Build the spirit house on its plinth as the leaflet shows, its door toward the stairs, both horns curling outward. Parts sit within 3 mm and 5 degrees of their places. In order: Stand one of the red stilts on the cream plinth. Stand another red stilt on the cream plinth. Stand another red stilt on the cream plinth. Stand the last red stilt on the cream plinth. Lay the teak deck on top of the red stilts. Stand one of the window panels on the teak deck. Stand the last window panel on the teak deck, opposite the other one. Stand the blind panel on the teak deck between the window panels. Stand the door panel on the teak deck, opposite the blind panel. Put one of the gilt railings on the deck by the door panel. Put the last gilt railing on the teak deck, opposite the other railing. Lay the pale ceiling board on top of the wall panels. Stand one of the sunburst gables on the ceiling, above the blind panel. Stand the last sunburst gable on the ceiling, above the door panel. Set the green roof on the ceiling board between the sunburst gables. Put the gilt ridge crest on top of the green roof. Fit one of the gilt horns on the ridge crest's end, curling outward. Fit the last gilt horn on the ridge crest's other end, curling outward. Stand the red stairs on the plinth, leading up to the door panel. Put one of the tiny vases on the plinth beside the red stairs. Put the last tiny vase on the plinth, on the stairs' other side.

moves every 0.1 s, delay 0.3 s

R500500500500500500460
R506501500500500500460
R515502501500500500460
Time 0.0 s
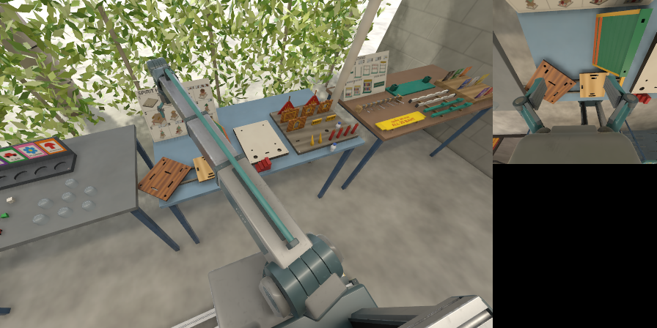C552 R415649447500600500594500534096e429595427

R532504502500500500460
R549506503500500500460
R565508503500500500462
R575509503
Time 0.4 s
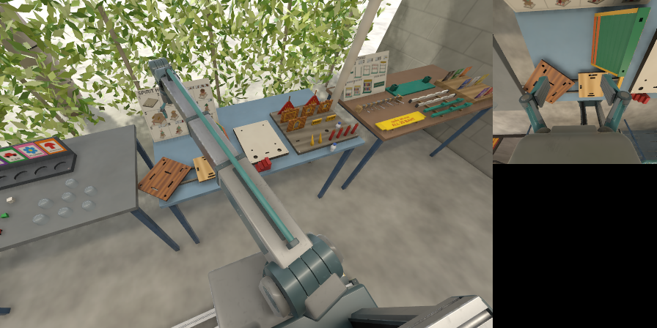C552 R418649447500600500594500534081e431595427

R580509504
R581510504
R581510504
R581510504
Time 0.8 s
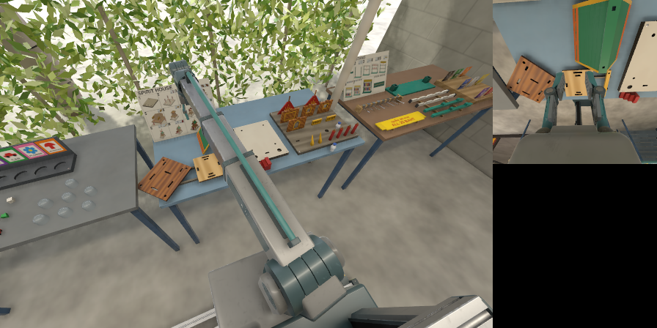C552 R436651448500600500594500534036e448598427

R581510504
R581510505
R581510504
R581509504
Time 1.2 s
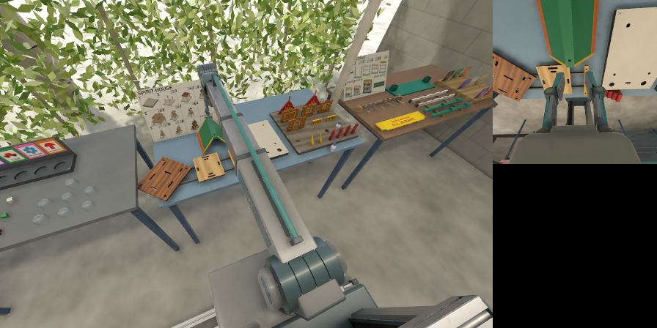C552 R467655450500600500594500534036e473601427

R581509504
R581509504
R581510505
R581510504
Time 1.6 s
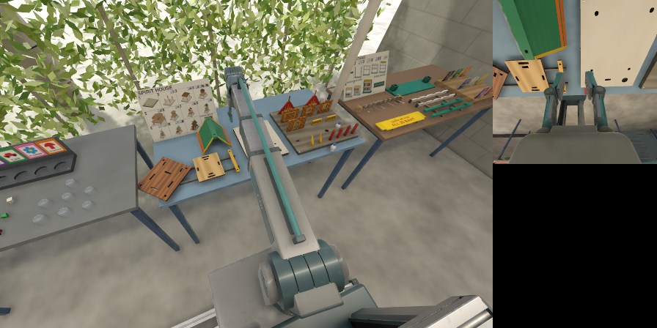C552 R494658451500600500594500534036e497604427

R581510504
R581510504
R581510504
R580510504
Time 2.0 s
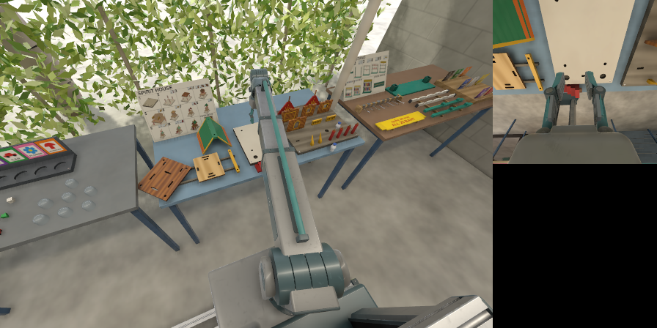C552 R522662453500600500594500534036e521607428

R580509504
R581509504
R581510505
R581510505
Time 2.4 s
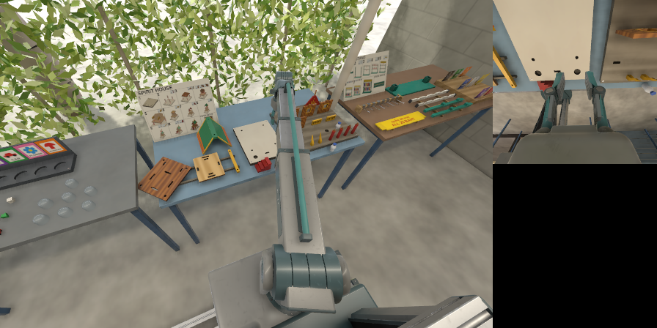C552 R546665454500600500594500534036e545610429

R581510504
R581509504
R581509504
R581510504
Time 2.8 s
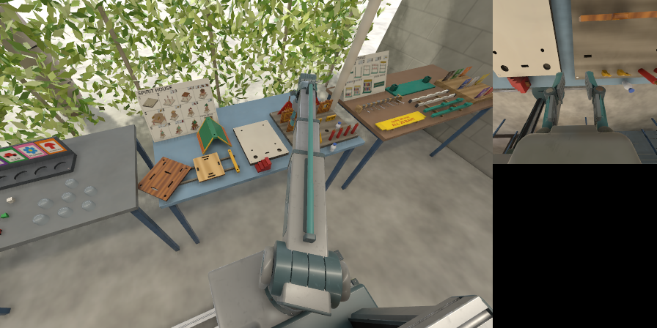C552 R577668456500600500594500534036e569612431

R580510504
R580510504
R573509504
R563508503
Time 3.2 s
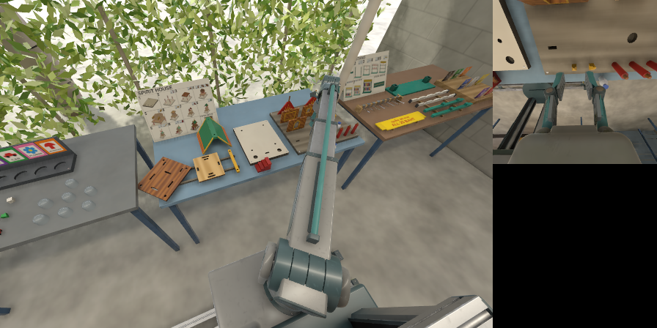C552 R604672457500600500594500534036e593615433

R547506502
R532503501
R518502501
hold
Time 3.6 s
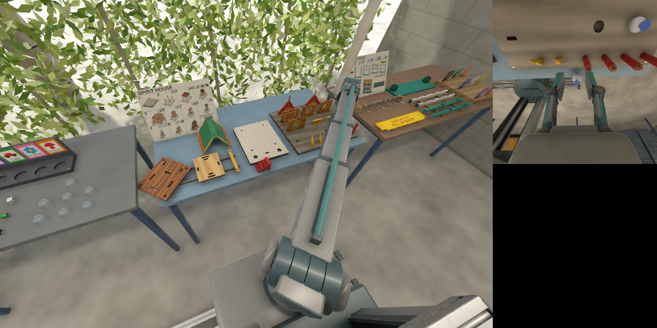C552 R628675458500600500594500534036e615618435

hold
R501500500
hold
hold
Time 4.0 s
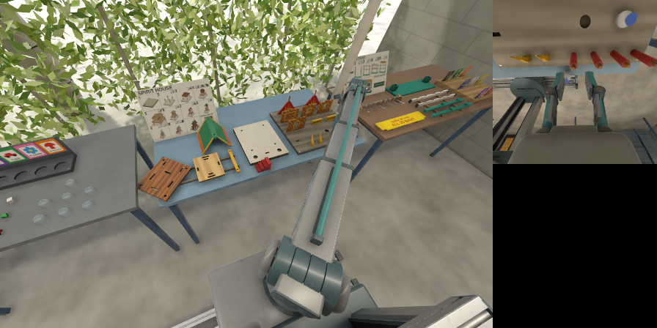C552 R634676458500600500594500534036e623619436

hold
R499501500
R498509501
R497518502
R497525502500499500500
R497529502
R498529501
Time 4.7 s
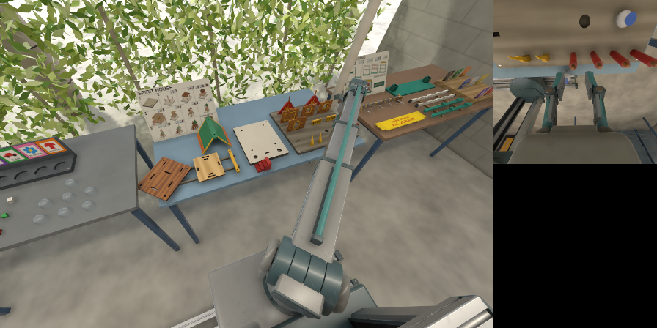C552 R634676458500600500594500534036e623619436

R499528501
R500525500
R500520500
R500512500
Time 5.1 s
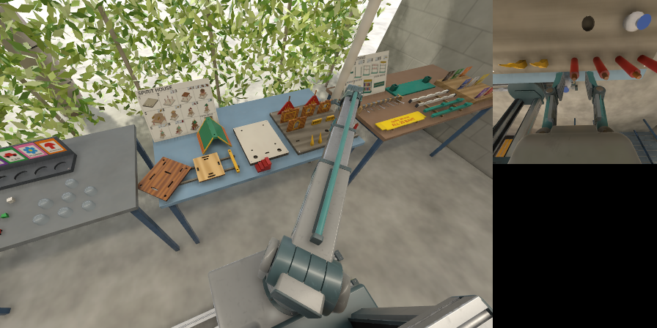C552 R634685459500600500594500535036e622627437

R500506500500500500464
hold
hold
hold
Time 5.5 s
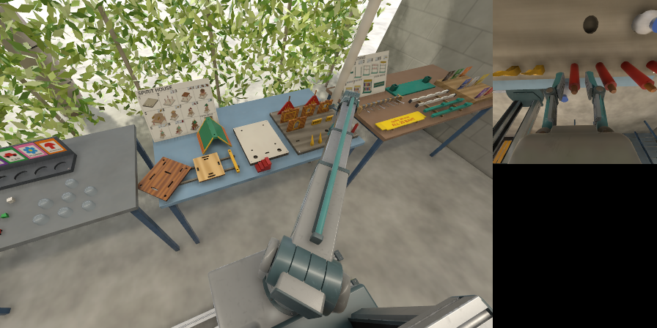C552 R634692459500600500594500535036e622634437

hold
hold
hold
hold
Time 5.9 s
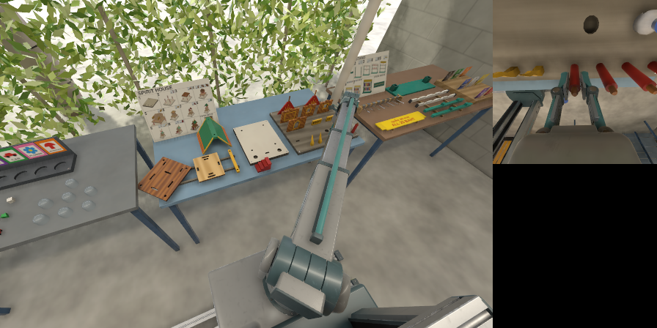C552 R634693459500600500594500535020e622634437

R500499500
R500495500
R500489500
R500481500
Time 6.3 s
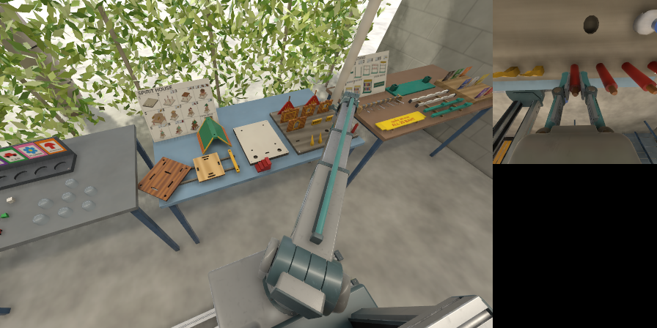C552 R634693459500600500594500535017e622634437

R499472500
R497458501
R493447501
R478450503
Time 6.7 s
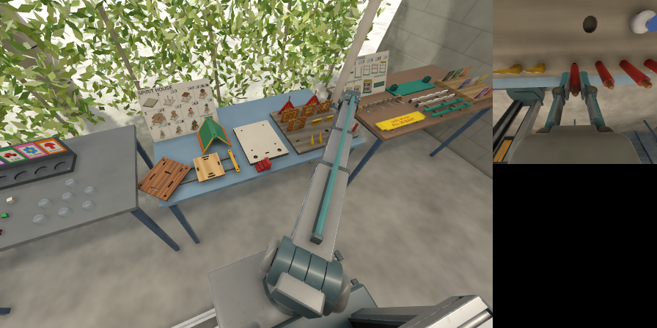C552 R634689459500600500594500535017e622632437

R461461505
R442478509
R430490510
R423497511
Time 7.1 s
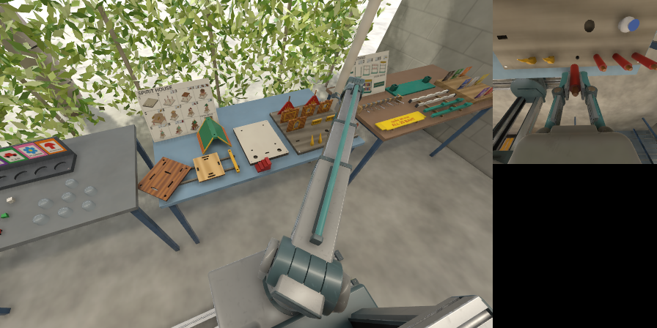C552 R629673460500600500594500535017e620618437

R420499512
R420500512
R420500512
R420500512
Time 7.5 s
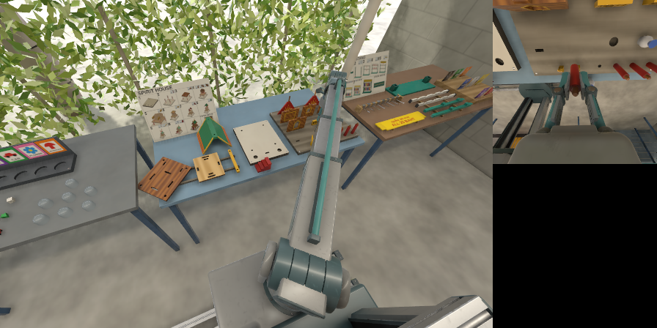C552 R610669462500600500594500535017e601613439

R420500512
R420500512
R420500511
R420500511
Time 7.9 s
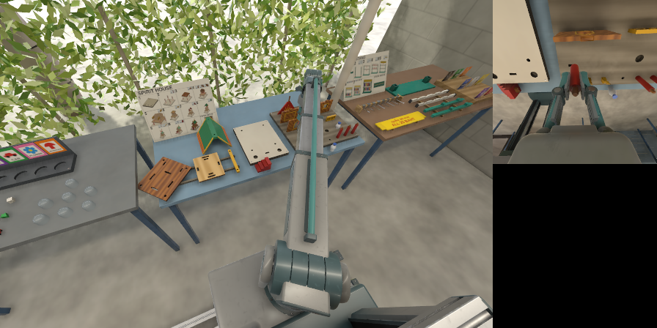C552 R579669467501600500594500535017e577613442

R420500511
R420500512
R420500512
R420500512
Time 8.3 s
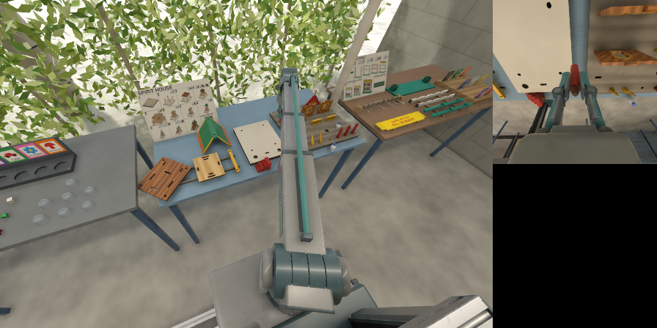C552 R552669471501600500594500535017e553613446

R420500512
R422502511
R428506510
R444520508
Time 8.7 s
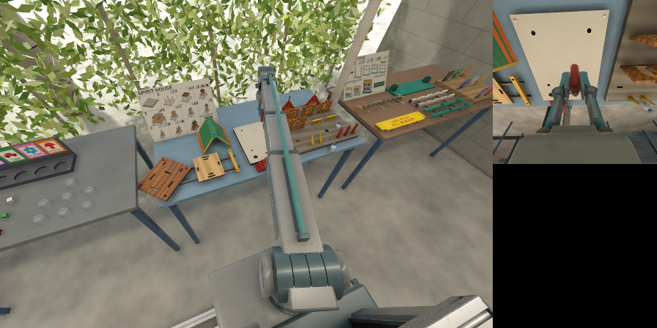C552 R528669475501600500594500535017e529613450

R462534505
R481544503
R492544501
R498535500
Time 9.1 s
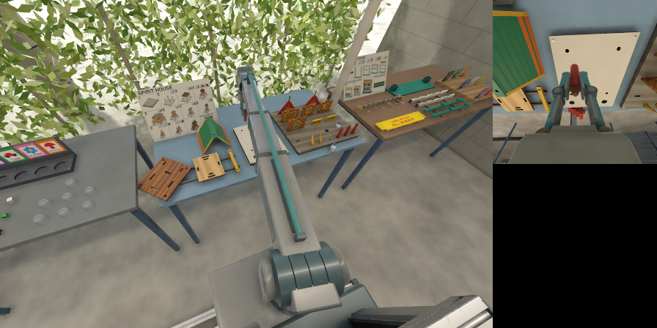C552 R502672479501600500594499535017e508615454

R500524500
R500513500
hold
hold
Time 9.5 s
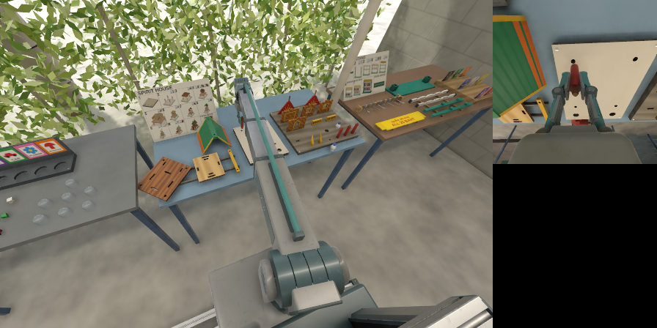C552 R499685479500600500594500535017e503627455

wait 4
R500500500
R498501500
R497503500
R497504500
R498505500
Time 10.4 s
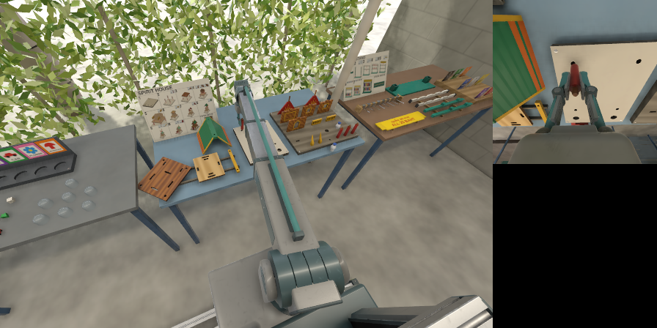C552 R499688479500600500594500535017e503630454

R499506500
R499506500
R500507500
R500506500
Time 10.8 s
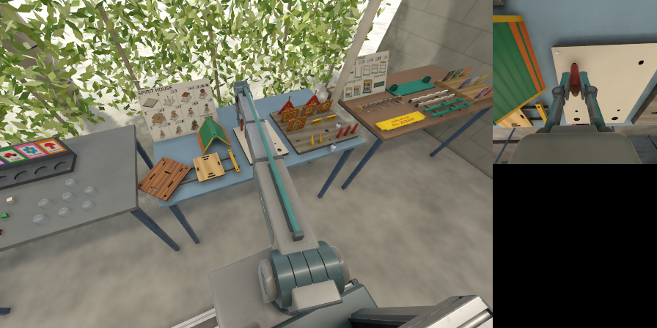C552 R498689479500600500594500535017e503631455

R500506500
R500505500
hold
R500502500
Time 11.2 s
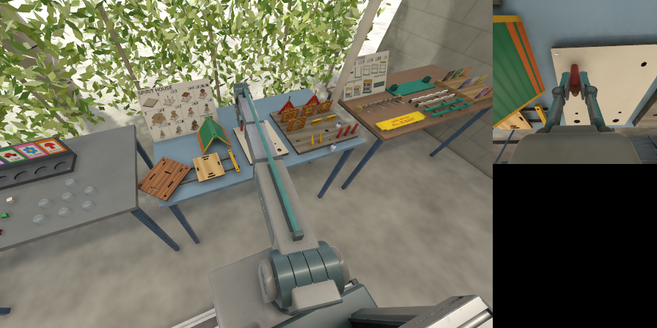C552 R498691479500600500594500535017e502633455

R500502500500501499500
hold
hold
R500502500500500500500
R500500500
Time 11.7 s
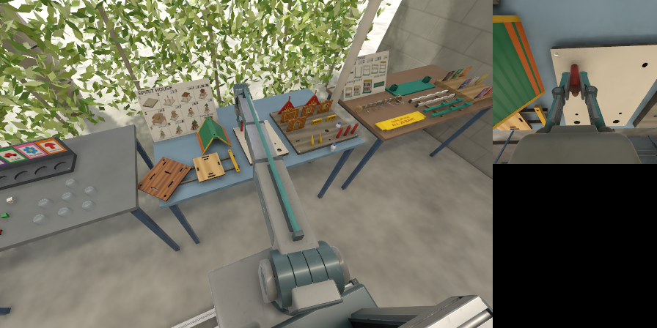C552 R498692479500600500594500535017e502634455

hold
hold
hold
R500500500500500500515
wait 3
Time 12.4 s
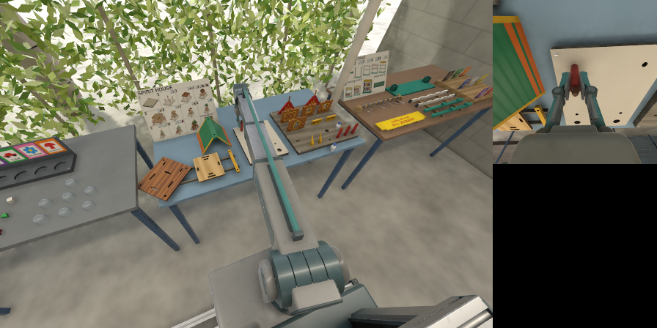C552 R498692479501600500594499534017e502634454

hold
R500495500
R500487500
R501472500
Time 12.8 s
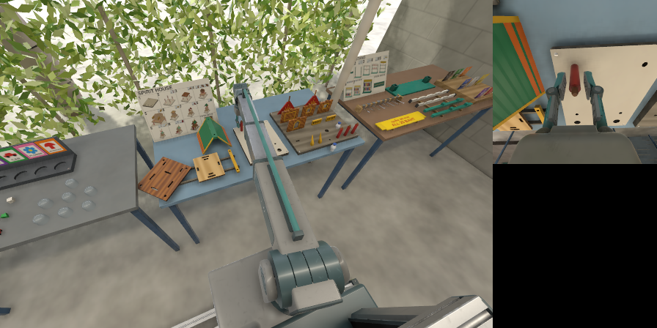C552 R498692479501600500594499534032e502634454

R502458500500500500504
R511453499
R523457497
R543471496
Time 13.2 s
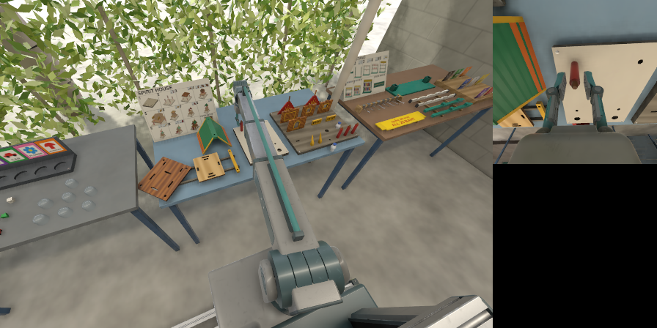C552 R498687479501600500594499534032e502631454

R561485494
R574495493
R580499492
R581500492
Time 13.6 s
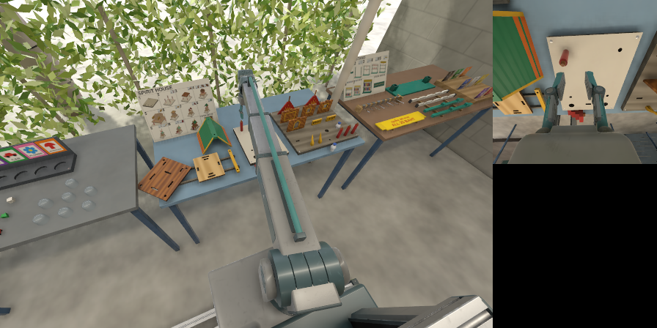C552 R507674478501600500594499534036e508618454

R581500491
R581500491500500500500
R582500491
R582500492
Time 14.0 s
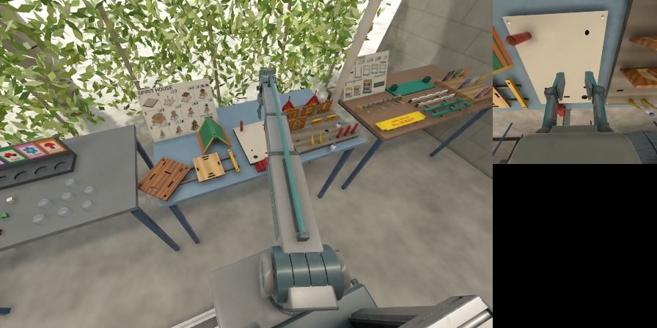C552 R533673476500600500594500534036e531617451

R582500492
R581500492
R581500492
R581500492
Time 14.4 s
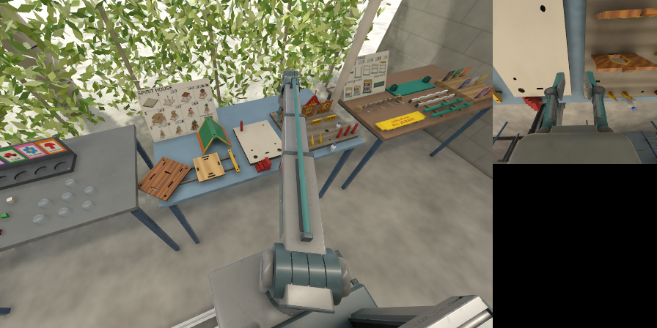C552 R561673473500600500594500534036e555617448

R581501492
R581501491
R581500491
R581500492
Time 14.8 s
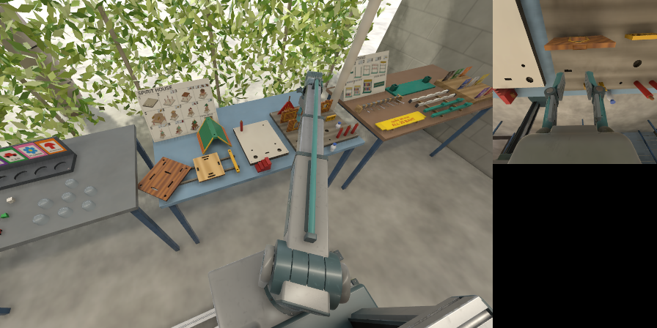C552 R585673470500600500594500535036e579617446

R581500492
R580500492
R578501492
R565507493
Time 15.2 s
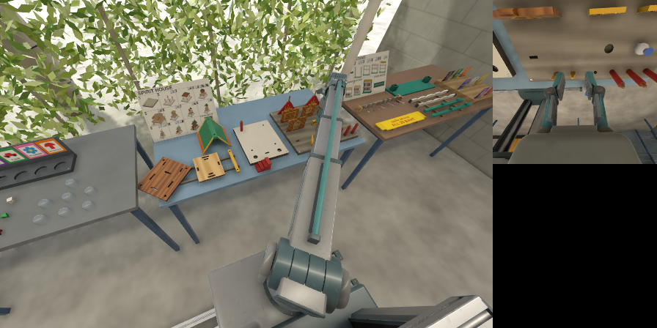C552 R616673467500600500594500535036e604617444

R550516495
R529520497
R515519498
R505513500
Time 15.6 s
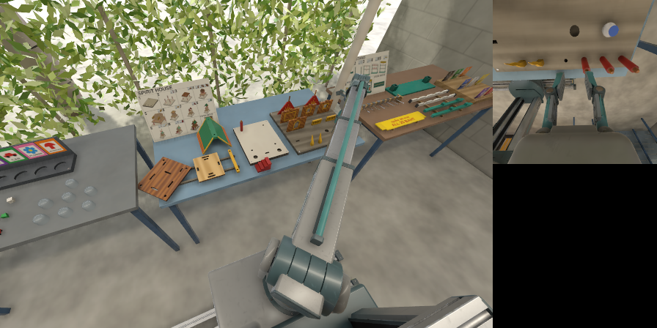C552 R641674464500600500594500534036e627617442

R501507500
hold
hold
hold
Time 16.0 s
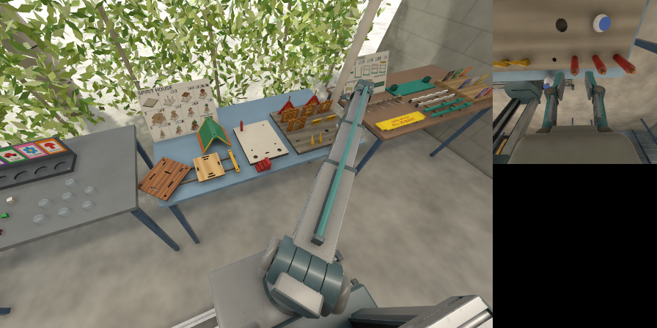C552 R646680464500600500594500535036e634623442

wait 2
R499509500
R499518500
R499526500
R500528500
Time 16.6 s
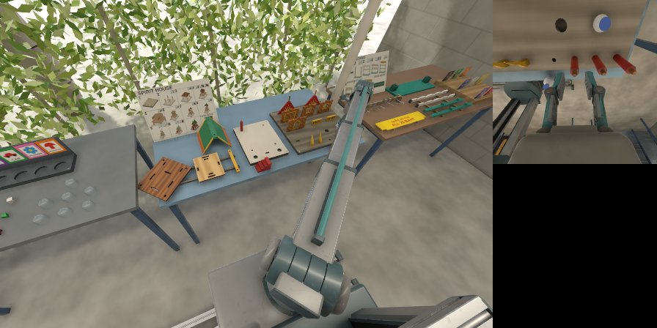C552 R646680464500600500594500534036e634623442

R500525500
R500520500
R500512500
R500506500500499500464
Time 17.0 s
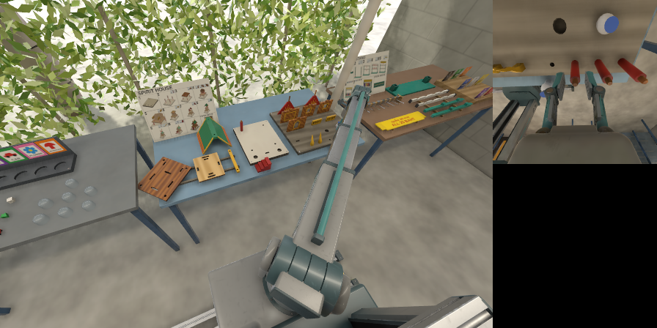C552 R646689464500600500594500534036e634629442

hold
hold
hold
hold
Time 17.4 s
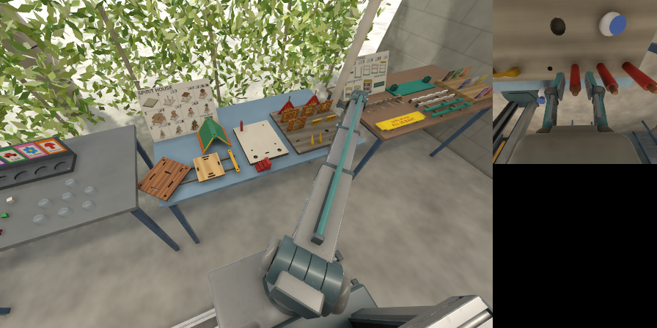C552 R646693464500600500594500535036e634634442

hold
hold
R500495500
R500489500
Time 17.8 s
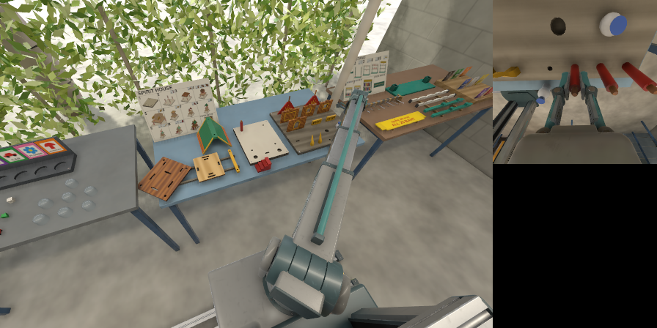C552 R646693464500600500594500535017e634634442

R500480500
R500471500
R499455500
R497441501
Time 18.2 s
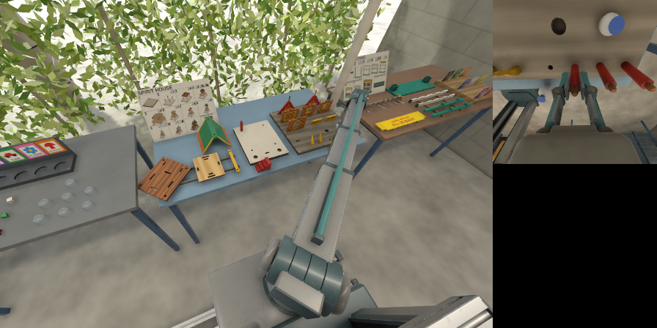C552 R646691464500600500594500535017e634633442

R486436503
R472441507
R451458512
R436476516
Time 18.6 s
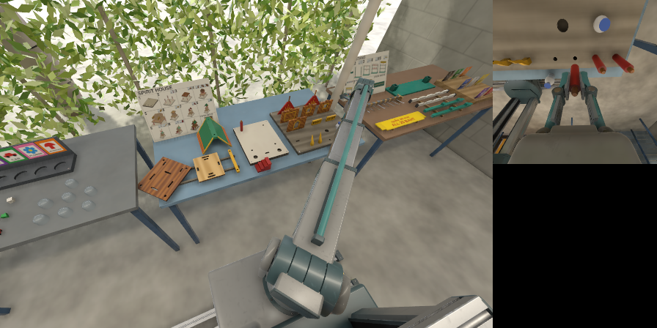C552 R646675464500600500594500535017e633621442

R425490518
R422497520
R420499520
R420500520
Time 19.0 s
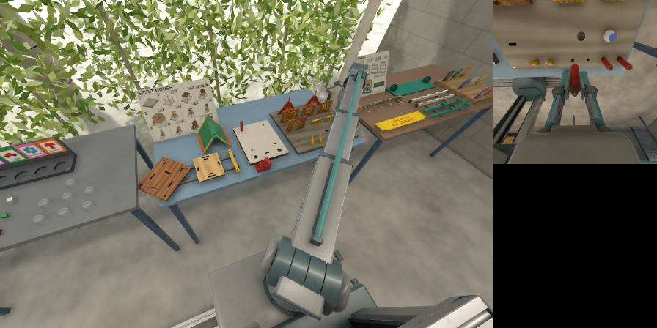C552 R629662468501600500594499535017e621607445

R420500520
R421500519
R421500519
R421500519
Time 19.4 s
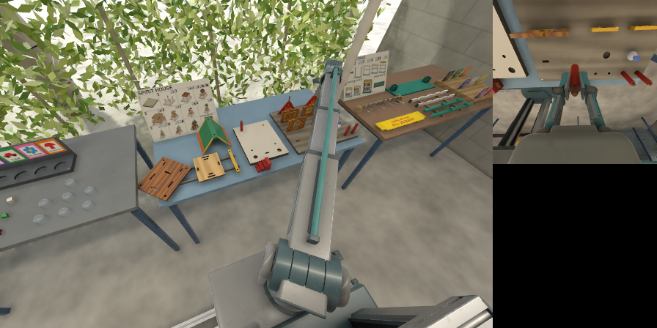C552 R606661474501600500594499535017e597606450

R420500520500500501500
R420500520
R420500520
R422501520
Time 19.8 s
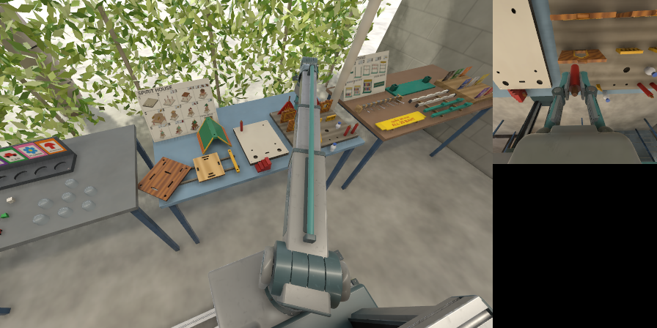C552 R579661480501600500594499535017e574606456

R427508518
R436519516
R453538511
R471554507
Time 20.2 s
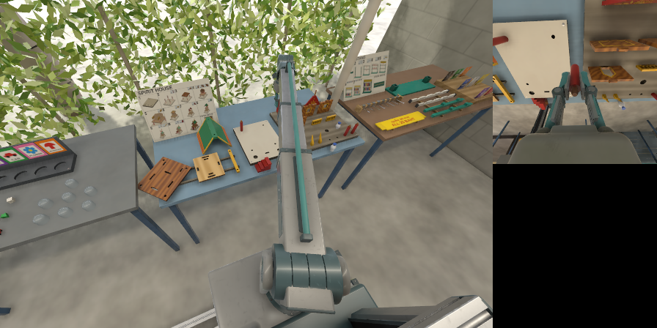C552 R549661488500600500594500535017e550606463

R487558503
R496552501
R500537500
R500525500
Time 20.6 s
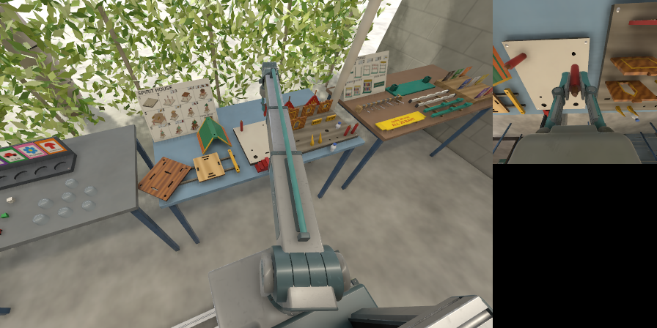C552 R533674492500600500594500535017e534615467

R500513500
hold
hold
hold
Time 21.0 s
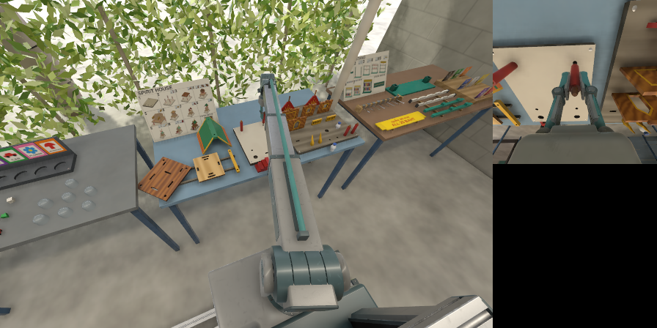C552 R533687492500600500594500535017e533628467

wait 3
R501501500
R501503501
R501506501
R500507501
R500507500
